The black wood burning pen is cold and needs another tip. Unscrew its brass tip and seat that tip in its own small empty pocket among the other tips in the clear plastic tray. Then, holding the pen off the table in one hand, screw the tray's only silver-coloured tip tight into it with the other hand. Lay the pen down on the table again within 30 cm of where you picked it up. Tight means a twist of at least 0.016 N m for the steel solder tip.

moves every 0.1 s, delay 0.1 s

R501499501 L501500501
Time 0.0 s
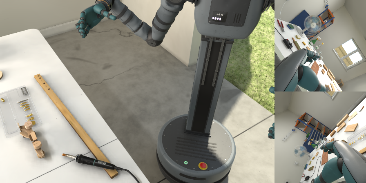C542 R468617470541496409410510458096t515488623i521606624m504606625r487607622l472604602e521661519 L582615364404496527528494596096t515512623i521394624m504394625r487393622l472396602e637649433

R501502501 L501503501
R501510501e501509499 L501509501e500509500
R501517501e500518499 L501516501e499517499
R501519500e499521500 L501519501e500520499
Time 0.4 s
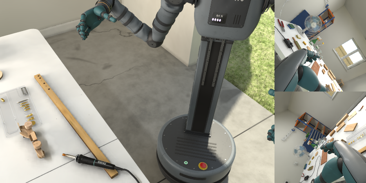C542 R468621470541496409410510458096t515488623i521606624m504606625r487607622l472604602e522663519 L582618364404496527527494596096t515512623i521394624m504394625r487393622l472396602e637651433

R501515500e498518501 L501516501e500518498
R501509501e498511501 L501509501e500511499
hold
hold
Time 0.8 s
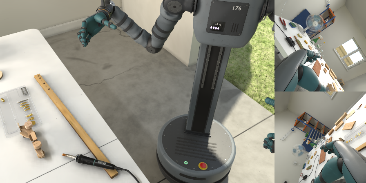C542 R468626470541496409410510458096t515488623i521606624m504606625r487607622l472604602e521670519 L582624364404496527527494596096t515512623i521394624m504394625r487393622l472396602e637658433

hold
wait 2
Rr500498500
Ri501500500m501500500r500475500l501490505
Ri502500500m502500500r501445484l504460505
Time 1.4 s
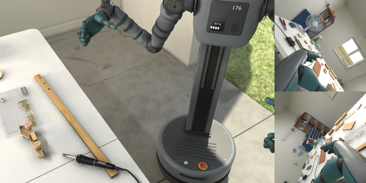C542 R468626470542496409410510458096t515488623i521606624m504606625r487605622l472604602e521670519 L582624364404496527527494596096t515512623i521394624m504394625r487393622l472396602e637658433

Ri502500500r502441459l507438483
Rr502462446l506448457
Rr502487462l503475456
Rl500497473
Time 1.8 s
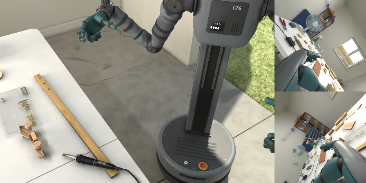C542 R468626470541496409410510458096t515488623i523606624m506606625r489541575l479538577e521670519 L582624364404496527527494596096t515512623i521394624m504394625r487393622l472396602e637658433

Rr500500496l500500493
Rr500500498l501500498
Rl501500498 Le515497500
Rl501500498 Le530493500
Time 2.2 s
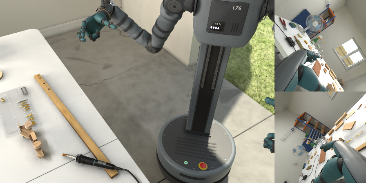C542 R468626470541496409410510458096t515488623i523606624m506606625r490540566l479538561e521670519 L581624364404496527528494596096t515512623i521394624m504394625r487393622l472396602e639658433

Le533489500
Rl500501499 Le530487499
L501499500e528485498
Le526483498
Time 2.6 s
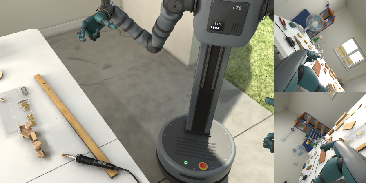C542 R468626470542496409410510458096t515488623i523606624m506606625r490540566l479539560e521670519 L582624364404496528528494596096t515512623i521394624m504394625r487393622l472396602e650654433

Le524482498
Le521482498
Le519480497
Le516480497
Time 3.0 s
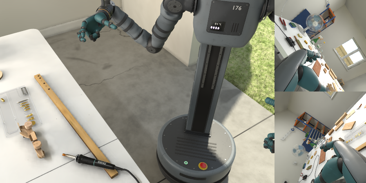C542 R468626470541496409410510458096t515488623i523606624m506606625r490540566l479539560e521670519 L582624364404495528528494596096t515512623i521394624m504394625r487393622l472396602e661646432

Le513481497
R501500500500500501500t500502501i501495501m500498500 L501500501499499500500t500498501i500502501m500502500r500502500l500501501e512483498
R500503491503500505500t500507501i501489501m500492500 L499501504494493501500t500493501i500507501m500508500r500508500l500505503e511494505
R499508480506500509500t500511501i500486501m500488500 L495503508489486501500t500489501i500511501m500512500r500512500l500508504e509508513
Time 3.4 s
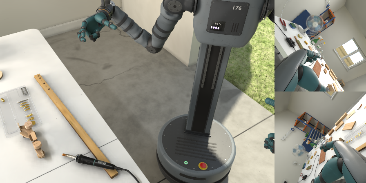C542 R468627468542499409409508458096t515490624i524600625m506604625r490540566l479539560e521670519 L581624364403496523523498597096t515509624i521397625m504397625r488396622l472397603e669638432

R498512470509500514500t500512501i500488500m500488500 L492506512484480499500t500488500i500513500m500512500r500512500l500508504e507517519
R498514462511500518500t500512500i500489500m500488500 L490505514478475499500t500488500i500511500m500512500r500512500l501508504
R498516458512499520500t500512500i500489500m500488500 L489503516475473498500t500488500i500511500m500512500r500512500l501507503e504506509
R498516457512498520500t500512500i500488500m500488500 L488503516475472495500t500486500i500512500m500512500r500512500l501510502e497506503
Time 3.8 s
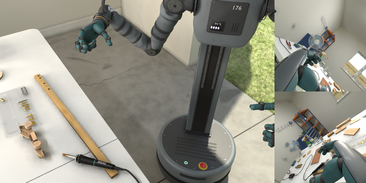C542 R467634452540523411410492457065t515506624i524584626m506588625r490540566l479539560e518671514 L577627369401500489489528595066t515494624i521413625m504412625r488412622l473408608e672643439

R497517455513497520500t500512500i500495500m501488500 L488505515476471491500t500488500i500511500m500512500r500511500l500512501e486517501
R497518452514496521500t500504500i500495500m501495500 L487507516476469487500t500493500i500502500m500501500r500505500l500508500
R498519450515495522500t500503500i500498500m500496500 L485507516475468484500t500502500i500501500m500501500r500501500
R498520449516494522500t500503500 L484506516476469480500t500499500i500502500m500503500r500502500l500501500
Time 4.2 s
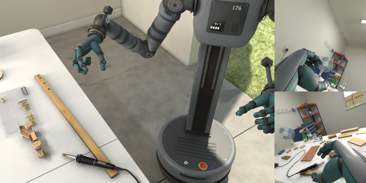C542 R466642434535549420417476449048t515515625i524577626m507578625r490540566l479539560e513670510 L572629373413504450462560570048t515483624i521421626m504420625r488422622l473419609e666649439

R498520448517492521500t500504499i500498499m500496499 L484506516478469477500t500491499i500507499m500505499l500502500
R498520448517491520500t499500500i500499500m500499500 L484507516481469475500t499500500i500501500m500501500r500501500l499500500
R498520447517490520500t500501500 L483507516484470473500t500498500i500502500m500501500r500501500l500502500
R498520447517489519500i500501500e474479463 L483507515488470470500t500503500i500499500l500501500
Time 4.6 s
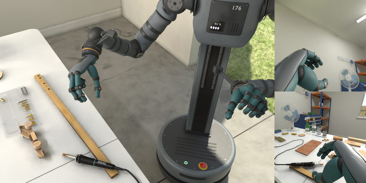C542 R464654408523579444437468429044t515517624i524575625m506575625r490540566l479539560e497662499 L565633379454507412469592523043t515482624i521424625m504423625r488423622l472420609e645662440

R499521447517489517500t500501500 L484507513491472471500
R499521447518488516500 L488505510495478477500
R498519451517489515500 L492503507498485483500
R498514461514491512500 L497501504499493491500
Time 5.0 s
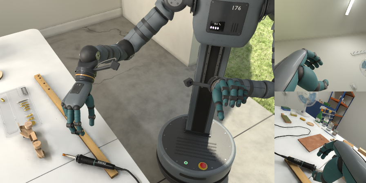C542 R462663388511594468457476413043t515518624i524576625m506576625r490540566l479539560e491654484 L560635383487509401496600509043t515482624i521425625m504424625r488423622l473421609e634665442

R500509474510493508500
R501504488 L502500501500500500500
hold
hold
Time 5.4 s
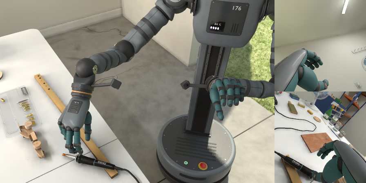C542 R462667379504598480466483408043t515518624i524576625m506576625r490540566l479539560e490646470 L560635384492509401501600509043t515482624i521425625m504424625r488423622l473421609e631666442

hold
hold
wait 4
R502498502 L502499501
hold
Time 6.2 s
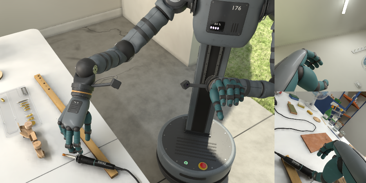C542 R462667379504598480466482408043t515518624i524576625m506576625r490540566l479539560e490646470 L560635384491509401501600509043t515482624i521425625m504424625r488423622l473421609e631666442

hold
R502499501
hold
R501500501t500501500m500499500
R501510501t500503500i500499500
R500524500500501500500t500501500i500500501
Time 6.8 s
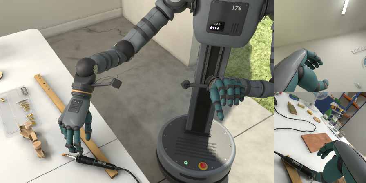C542 R462669379504598480466482408042t515519624i524576625m506575625r490540566l479539560e491647470 L560635384491509401501600509043t515482624i521425625m504424625r488423622l473421609e631666442

R500530500t500503500i500499500m500498500
R500528500t500509499i500495500m500495499r500500498l500500498
R501524500t499500500i500498500m500499500r500501500l500499500
R501519500t500498500m500501500r500500501l500500501
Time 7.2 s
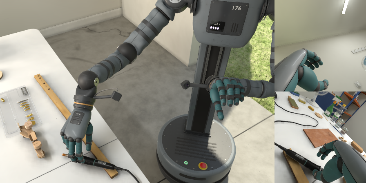C542 R461680379504598480465483408033t515524624i524573625m506572625r490540565l479539559e493650471 L560635384491509401501600509043t515482624i521425625m504424625r488423622l473421609e631666442

R501514500r500500501l500500501
R501511501
R502508501
R502506501
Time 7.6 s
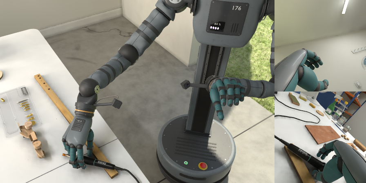C542 R461687379504598480465483408039t515520624i524573626m506574625r490540566l478539560e494651471 L560635384491509401501600509043t515482624i521425625m504424625r488423622l473421609e631666442

hold
R501502501
hold
hold
R501499501t500504500i500497500m500496500
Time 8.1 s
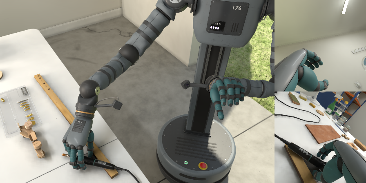C542 R461687379504598480465482408039t515520624i524573626m506574625r490540566l478539560e494651471 L560635384491509401501600509043t515482624i521425625m504424625r488423622l473421609e631666442

R501497502m500498500
Rt500508499i500495499m500497499r500500497l501500498
Rt500510498i499494499m500496499l501500497
Rt500500501i500498500m500498500r500500501l500500501
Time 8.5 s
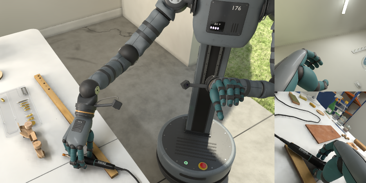C542 R461687379504598480465483408029t515526624i524569625m506571625r490540565l479539559e494651471 L560635384491509401501600509043t515482624i521425625m504424625r488423622l473421609e631666442

Rt500501501i500497501m500497501l500500502
Rt500500501i501497500m500497501
Rt500504500i500495500m500496500
Rt500504500i500494500m500495500
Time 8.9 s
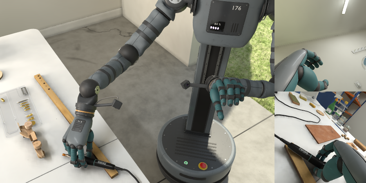C542 R461687379504598480465483408023t515528624i524565625m506567625r490540566l479539560e494652471 L560635384491509401501600509043t515482624i521425625m504424625r488423622l473421609e631666442

Rt500501500i499500500m500499500
Rt500505499i499498499m500498499r500500499l500500499
Rt501509497i499497498m500497498r500500497l500500497
Rt501510497i500495498m500496498l501500497
Rt501510498i500494499m500495499r500500497
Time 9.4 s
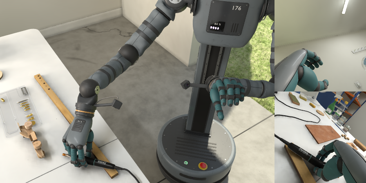C542 R461687379504598480465483408020t515530624i523564625m506565625r490540565l479539559e494651471 L560635384491509401501600509043t515482624i521425625m504424625r488423622l473421609e631666442

Rr500500497l501501497
Rr500500497
Rr500500497
Rt501510497r500500497l500500498
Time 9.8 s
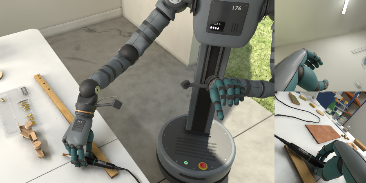C542 R461687379504598480465483408019t515530625i524563626m507565625r490540561l479540555e494652471 L560635384491509401501600509043t515482624i521425625m504424625r488423622l473421609e631666442

Rt501512496i499494498m499495498l500500498
Rt502518494i498491497m499492497r500501498
R501498500t502519493i498490496m499491496l500501498
R501492501t502520494i499489497m500490496r499501498
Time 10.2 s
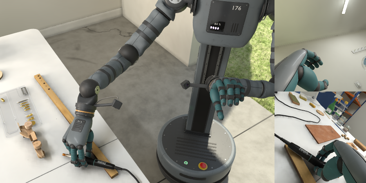C542 R461687379504598480465483408018t515531624i523563626m506564625r491541558l479540553e494652471 L560635384491509401501600509043t515482624i521425625m504424625r488423622l473421609e631666442

R502485501r499501498
R501476501
R502470501
R506468500i498489496r500502499l500501500
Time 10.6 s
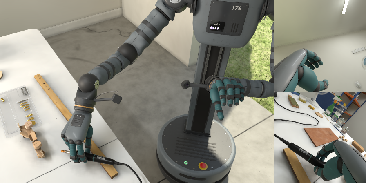C542 R461680379504598480465482408018t515531624i524563626m507564625r490542556l478541551e493650471 L560635384491509401501600509043t515482624i521425625m504424625r488423622l473421609e631666442

R511469500501500500500
R521472498502498500500
R532476497503497501500
R539478496504496501500
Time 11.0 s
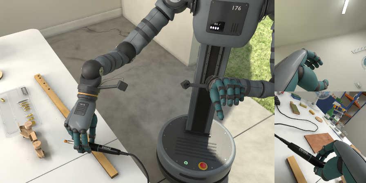C542 R468667378504598482466484407018t515531624i524563625m507564625r490543556l478542551e492647469 L560635384491509401501600509043t515482624i521425625m504424625r488423622l473421609e631666442

R542479496504496500500
R544480496504496500500
R545481496504496501500
R544481495504496501500
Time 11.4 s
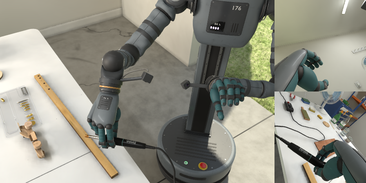C542 R489657376504599489473490404018t515531624i524563625m507564625r490543556l478542551e496646462 L560635384491509401501600509043t515482624i521425625m504424625r488423622l473421609e631666442

R544480495504496501500
R544480496504496500500
R544481496504495500500
R544481496504495500500
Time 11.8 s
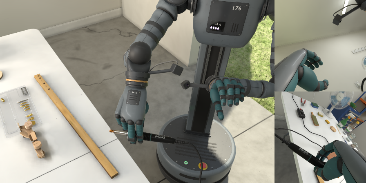C542 R508649374503600495479496402018t515531624i524563625m507564625r490543556l478542551e502642452 L560635384491509401501600509043t515482624i521425625m504424625r488423622l473421609e631666442

R544480496504496501500
R543481496504496501500
R544481495504496500500
R544480495504496500500e517476481
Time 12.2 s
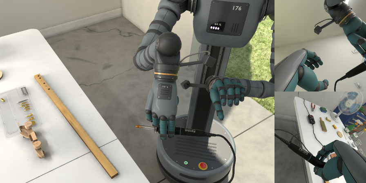C542 R527641372503600502485502401018t515531624i524563625m507564625r490543556l478542551e512635442 L560635384491509401501600509043t515482624i521425625m504424625r488423622l473421609e631666442

R544480496504496501500e511469483
R543481497504496501500e510466485
R540482497503496500500e512467487
R525488498e509479492
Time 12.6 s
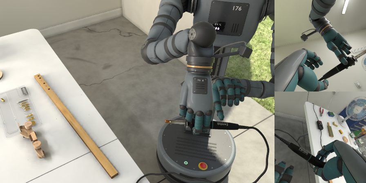C542 R543634370501600508490508401018t515531624i524563625m507564625r490543556l478542551e515624437 L560635384491509401501600509043t515482624i521425625m504424625r488423622l473421609e631666442

R508496500500499500500e504493497
Re501499499
hold
hold
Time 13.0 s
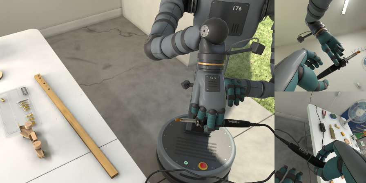C542 R547632369500600509492509401018t515531624i524563625m507564625r490543556l478542551e517619435 L560635384491509401501600509043t515482624i521425625m504424625r488423622l473421609e631666442

hold
hold
R499500501
hold
